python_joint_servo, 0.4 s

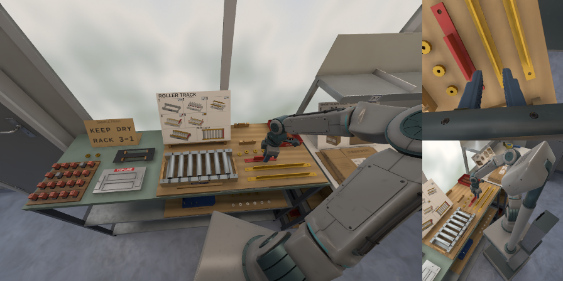R joints 41 37 58 118 -42 49 -55, 490 36 130, -1 1 -100, -99 -12 1, 26. Torso joints 584. Base. Head 18 48. Camera -2 174 733, 64 21 -74, 31 -95 0
arm.servo_j([0.709, 0.647, 1.006, 2.065, -0.736, 0.847, -0.958])
arm.gripper.move(0.026)
torso.move(0.584)
base.move(0.000, 0.000, 0.000)
head.move(0.314, 0.837)

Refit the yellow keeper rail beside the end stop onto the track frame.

arm.servo_j([0.851, 0.783, 0.981, 1.943, -0.838, 0.896, -1.354])
